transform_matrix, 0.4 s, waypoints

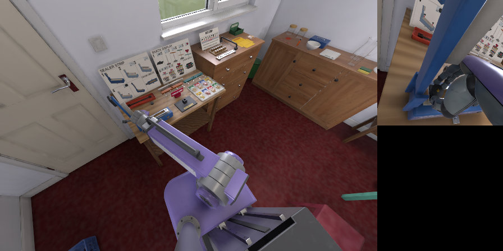R 633 216 88, 7 10 -99, 96 -27 4, 20, tips 13 29 121, 24 65 122, 6 64 122, -8 29 65, -17 31 57. Base. Camera 19 141 831, 49 -23 -84, -43 -90 0
matrix: 0.267 0.961 0.071 0.633 0.957 -0.273 0.101 0.216 0.116 0.041 -0.992 0.088; gripper: 0.020; thumb: 0.013 0.029 0.121; index: 0.024 0.065 0.122; middle: 0.006 0.064 0.122; ring: -0.008 0.029 0.065; little: -0.017 0.031 0.057
base: 0.000 0.000 0.000

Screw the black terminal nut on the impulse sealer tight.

matrix: 0.434 0.895 0.100 0.635 0.893 -0.443 0.080 0.218 0.116 0.055 -0.992 0.088; gripper: 0.021; thumb: 0.014 0.029 0.121; index: 0.024 0.066 0.122; middle: 0.006 0.065 0.122; ring: -0.008 0.029 0.066; little: -0.016 0.031 0.058
